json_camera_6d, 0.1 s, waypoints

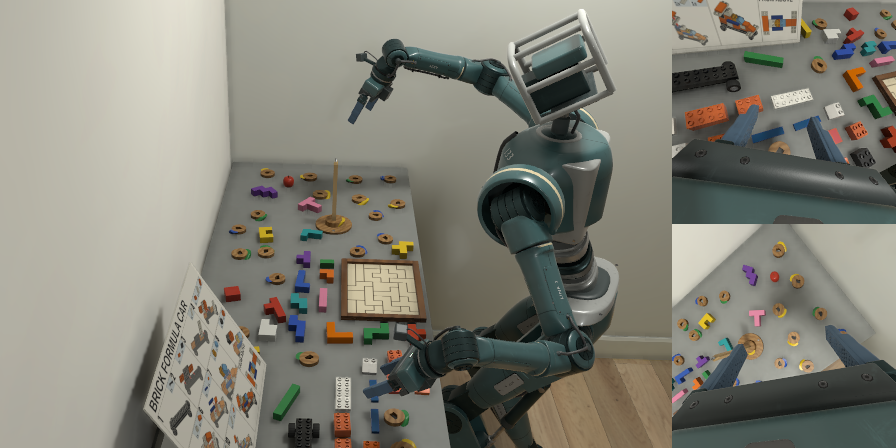R 73 -321 2245, -41 68 60, 44 -43 79, 110. L 85 309 1545, -67 39 63, 47 -43 77, 69. Base. Camera 1135, 3 -86 -50
{"right": {"position": [0.073, -0.321, 2.245], "rotation": [-0.796, -0.593, 0.120, 0.440, -0.432, 0.787], "gripper": 0.110}, "left": {"position": [0.085, 0.309, 1.545], "rotation": [-0.571, -0.814, -0.102, 0.469, -0.426, 0.773], "gripper": 0.069}, "base": [0.000, 0.000, 0.000]}

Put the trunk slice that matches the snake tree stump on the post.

{"right": {"position": [0.073, -0.321, 2.245], "rotation": [-0.801, -0.588, 0.113, 0.433, -0.437, 0.788], "gripper": 0.110}, "left": {"position": [0.094, 0.323, 1.529], "rotation": [-0.566, -0.823, -0.058, 0.520, -0.410, 0.749], "gripper": 0.069}, "base": [0.000, 0.000, 0.000]}
